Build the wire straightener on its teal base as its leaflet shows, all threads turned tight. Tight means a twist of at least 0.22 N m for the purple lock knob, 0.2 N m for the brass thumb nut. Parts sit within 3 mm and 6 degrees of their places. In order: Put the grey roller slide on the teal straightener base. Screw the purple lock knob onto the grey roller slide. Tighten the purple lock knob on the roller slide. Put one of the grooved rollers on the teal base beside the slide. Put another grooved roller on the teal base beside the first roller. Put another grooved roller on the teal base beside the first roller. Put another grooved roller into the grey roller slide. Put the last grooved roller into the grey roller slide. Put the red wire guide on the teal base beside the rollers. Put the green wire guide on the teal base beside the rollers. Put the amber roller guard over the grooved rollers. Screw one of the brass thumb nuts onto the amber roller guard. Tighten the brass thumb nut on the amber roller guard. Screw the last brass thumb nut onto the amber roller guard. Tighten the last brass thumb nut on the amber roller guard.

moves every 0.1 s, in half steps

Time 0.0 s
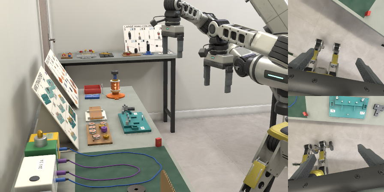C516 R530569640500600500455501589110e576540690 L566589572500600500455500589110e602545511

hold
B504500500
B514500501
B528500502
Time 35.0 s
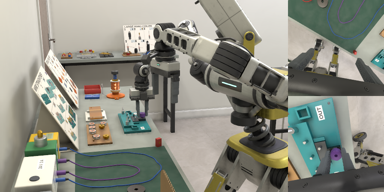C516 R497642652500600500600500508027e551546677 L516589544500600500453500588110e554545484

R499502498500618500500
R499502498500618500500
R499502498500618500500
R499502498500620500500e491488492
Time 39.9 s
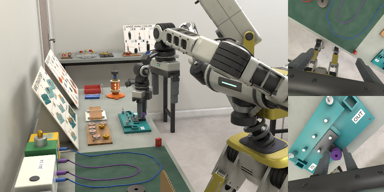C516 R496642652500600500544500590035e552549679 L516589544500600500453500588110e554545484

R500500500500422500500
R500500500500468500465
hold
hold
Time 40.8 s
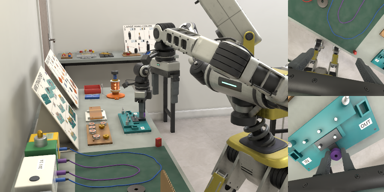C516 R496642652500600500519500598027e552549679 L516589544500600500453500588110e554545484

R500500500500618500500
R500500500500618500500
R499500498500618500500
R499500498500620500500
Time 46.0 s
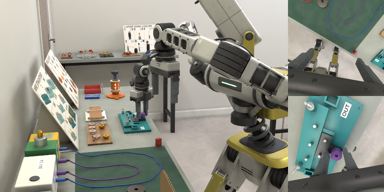C516 R496642652500600500563500578035e551548678 L516589544500600500453500588110e554545484

R500500500500380500500
R500500500500384500500
R500500500502422499500
R500500500500466500465
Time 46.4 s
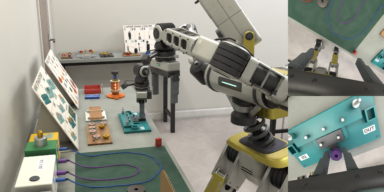C516 R496642652500600500500500600035e552550680 L516589544500600500453500588110e554545484

hold
hold
hold
R500500500500504500500
R500500500500540500500
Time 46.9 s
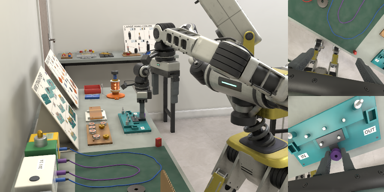C516 R496642652500600500499500600027e552550680 L516589544500600500453500588110e554545484

R500500500500586500500
R500500500500612500500
R502500499500618500500e496494495
R502500499500620500500
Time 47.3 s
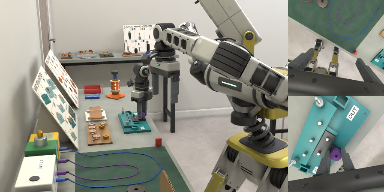C516 R496642652500600500566500575027e551548679 L516589544500600500453500588110e554545484

R500500497500620500500
R499500498500620500500
R499500498500620500500
R499500498500618500500
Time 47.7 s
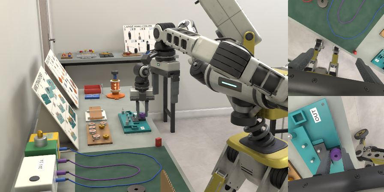C516 R497642652500600500600500507027e550546677 L516589544500600500453500588110e554545484

R499500498500618500500e494490495
R499500498500620500500
R499500498500620500500
R498500497500620500500
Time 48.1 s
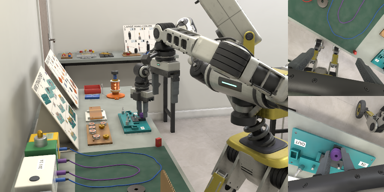C516 R497642652500600500561500421027e549543675 L516589544500600500453500588110e554545484

R496500498500620500500
R497500500501620502500
R497500500501618502500
R497500500501618502500e491486487
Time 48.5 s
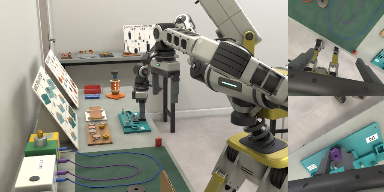C516 R497642652501600500479500402027e546539672 L516589544500600500453500588110e554545484

R497500500501620502500
R497500500501620502500
R497500500501618502500
R497500500501616502500
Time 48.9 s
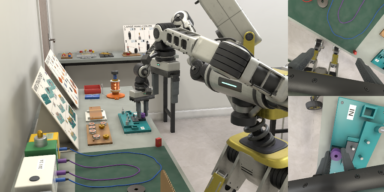C516 R497642652500600500411500454027e543535669 L516589544500600500453500588110e554545484

R498500501501612502500
R498500501500600500500
R498500501500586500500
R498500501500570500500
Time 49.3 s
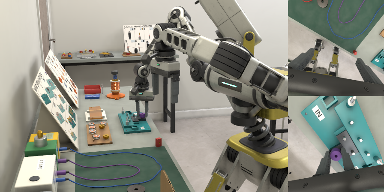C516 R497643652500600500403500525027e539530663 L516589544500600500453500588110e554545484

R499500498500554500500e489490488
R499500498500534500500
hold
hold
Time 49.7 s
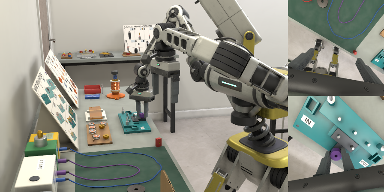C516 R497643652500600500412500548026e538529661 L516589544500600500453500588110e554545484

hold
R499500498500502500510
R499500498500502500509
hold
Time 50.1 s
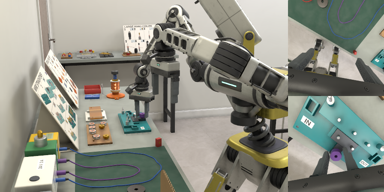C516 R496642651500600500413500549035e538529661 L516589544500600500453500588110e554545484

hold
R501494502
R501476502
R492458499500502500500
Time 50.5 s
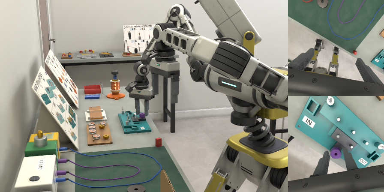C516 R496639652500600500413500549035e539528661 L516589544500600500453500588110e554545484

R468448491498504501500
R442454486500506500504e498508507
R420474479500508500500e464524509
R406494477500510500500
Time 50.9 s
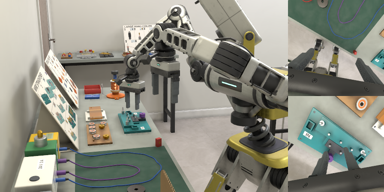C516 R483631648500600500416500553039e539529662 L516589544500600500453500588110e554545484

R402502475500510500500
R402504475500512500500
R402506475500512500500
R406512477501512502500
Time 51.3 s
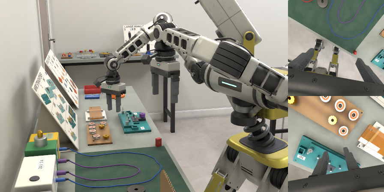C516 R462632643501600500421501561039e522537659 L516589544500600500453500588110e554545484

R420524479500508503500
R441534484498504501500
R470538493
R490534497
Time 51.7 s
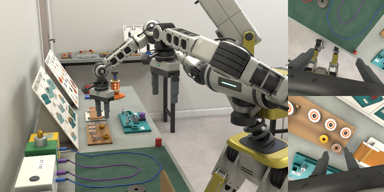C516 R452639640501600500423501563039e511545655 L516589544500600500453500588110e554545484

R500518500
hold
hold
R500500500
R498506501
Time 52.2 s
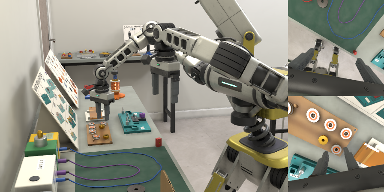C516 R452641640500600500422500563039e510546655 L516589544500600500453500588110e554545484

R498518501
R500528503
R501530502
R500524500
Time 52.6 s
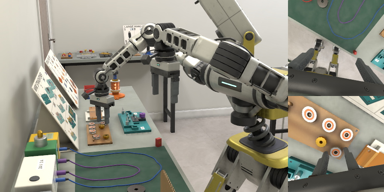C516 R452646640500600500422500563039e508548655 L516589544500600500453500588110e554545484

R500514500
R500504500
hold
hold
R500500500500500500461
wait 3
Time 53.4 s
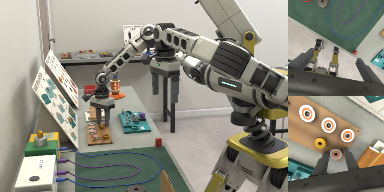C516 R452647640500600500422500563039e508549654 L516589544500600500453500588110e554545484

hold
hold
hold
hold
R500498500
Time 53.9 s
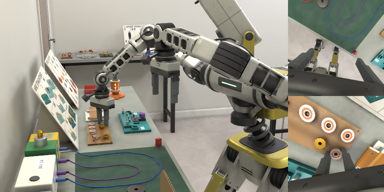C516 R452648640500600500422500563029e508549654 L516589544500600500453500588110e554545484

R500484500
R500464500
R507442502
R519426506
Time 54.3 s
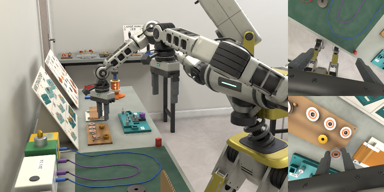C516 R453639641500600499422500563029e511545655 L516589544500600500453500588110e554545484

R545436514
R574458523500502500500
R592484527500504500500
R595498527502506499500
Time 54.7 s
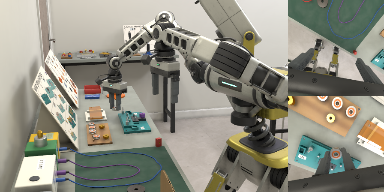C516 R469631645499600499424500564029e525535660 L516589544500600500453500588110e554545484

R582512524e554476512
R564520520
R538530512
R515536504
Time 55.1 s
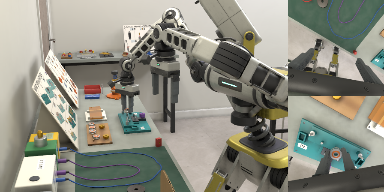C516 R480636649500600500424500565029e533532662 L516589544500600500453500588110e554545484

R503528500
hold
R500500500
hold
R500500500
R500502500
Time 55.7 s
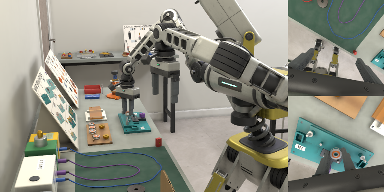C516 R480638649500600500424500565029e531533662 L516589544500600500453500588110e554545484

R503506500
R503510500
R501512502
R500510500
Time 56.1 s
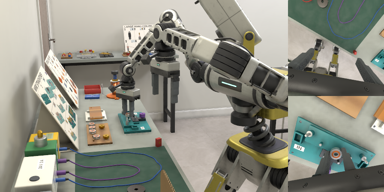C516 R480640649500600500424500565029e530534662 L516589544500600500453500588110e554545484

R500510500
R500510500
R500510500
R500508500
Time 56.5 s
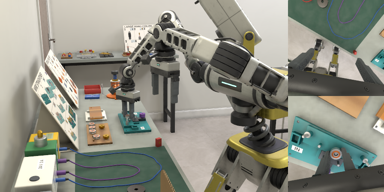C516 R480642649500600500424500565029e528535662 L516589544500600500453500588110e554545484

R500508500
R500506500
hold
R500502500
hold
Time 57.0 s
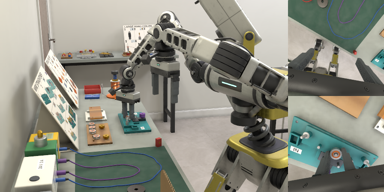C516 R480644649500600500424500565029e528535662 L516589544500600500453500588110e554545484

R500502500500500500510
R500502500500500500504
R500500500
R500486500
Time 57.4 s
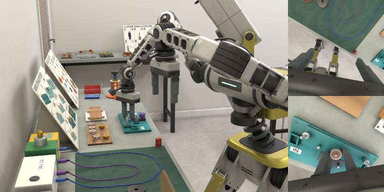C516 R480644649500600500424500565033e528536662 L516589544500600500453500588110e554545484

R500468500
R488448497
R468438491500500500506
R442454486
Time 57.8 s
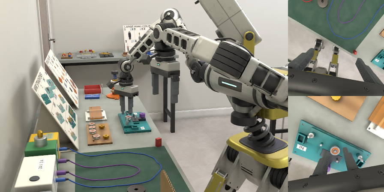C516 R479636648500600500424500565037e531532661 L516589544500600500453500588110e554545484

R419478481500498500500
R408496476
R405500476500498500500
R405504476500498500500
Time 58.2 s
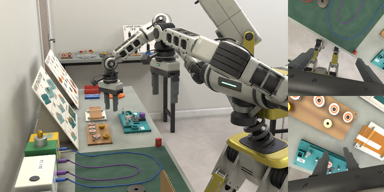C516 R462631644500600500424500565039e519539658 L516589544500600500453500588110e554545484

R407508474498496501500
R417520479
R433532483
R459538488
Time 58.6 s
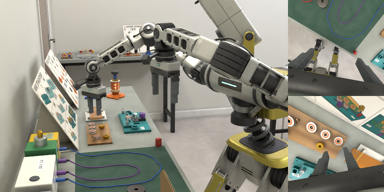C516 R443634639501600499423501563039e505548650 L516589544500600500453500588110e554545484

R484538495
R497526500
hold
hold
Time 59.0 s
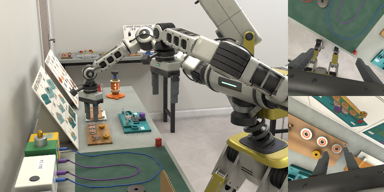C516 R440640638500600500422500563039e502551649 L516589544500600500453500588110e554545484

hold
R498514501500496500500
R496528501500492500500
R496534501
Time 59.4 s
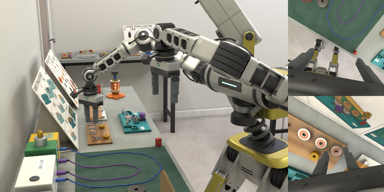C516 R439644638500600500420500561039e501553648 L516589544500600500453500588110e554545484

R498530501
R500518500
hold
hold
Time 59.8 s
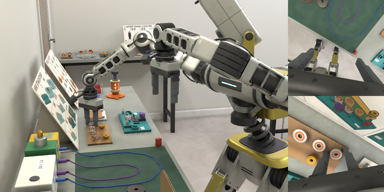C516 R439647638500600499420500560039e500555648 L516589544500600500453500588110e554545484

R500500500500500500461
hold
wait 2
R500498500
R500480500
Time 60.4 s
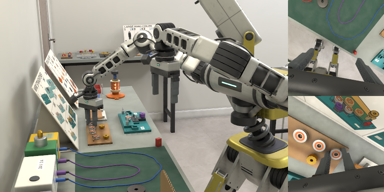C516 R439647638500600499420500560029e500555648 L516589544500600500453500588110e554545484

R503458500
R513434501e527466517
R530424500e541456525
R560440500502496499500e556452536
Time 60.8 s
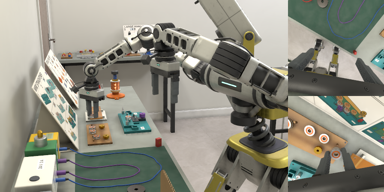C516 R442635638499600499420500560029e506548651 L516589544500600500453500588110e554545484

R589466499502492499500
R603488498500492500500
R606498499499492498500
R604502500500492497500
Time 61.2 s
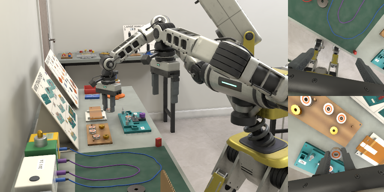C516 R462631638499600500417499556029e521539660 L516589544500600500453500588110e554545484

R600506498500492497500
R586512499
R567520500500496500500
R537532500
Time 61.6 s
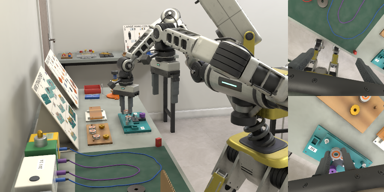C516 R480633638499600500414499552029e531532661 L516589544500600500453500588110e554545484

R516536498
R504526499
hold
hold
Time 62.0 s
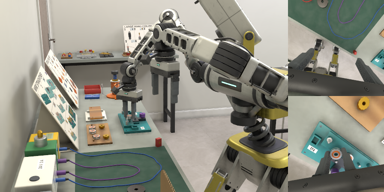C516 R482638638500600500414500551029e529533661 L516589544500600500453500588110e554545484

hold
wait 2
R498502501
R498506501
R499508498
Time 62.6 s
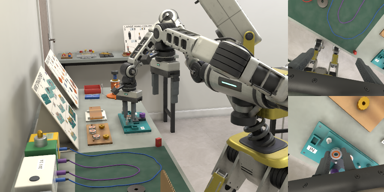C516 R482639638500600500414500551029e529533661 L516589544500600500453500588110e554545484

R499510498
R500510500
R500510500
R500510500
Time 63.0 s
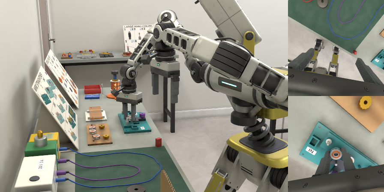C516 R482641638500600500414500552029e527534661 L516589544500600500453500588110e554545484

R500510500
R500510500
R500510500
R500508500
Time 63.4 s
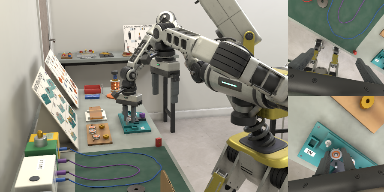C516 R482643638500600500414500551029e526535661 L516589544500600500453500588110e554545484

hold
hold
R500500500
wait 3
R500500500500500500510
R500500500500500500505
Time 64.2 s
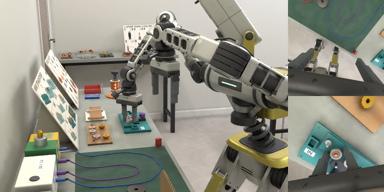C516 R482643638500600500414500551039e526535661 L516589544500600500453500588110e554545484

hold
hold
R500494500
R500478500
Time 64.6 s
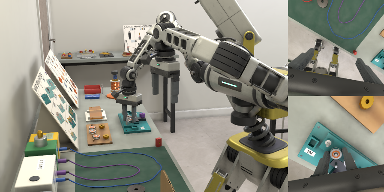C516 R482642638500600500414500551034e526535661 L516589544500600500453500588110e554545484

R494460499
R478444494
R457444489500502500505
R430466482
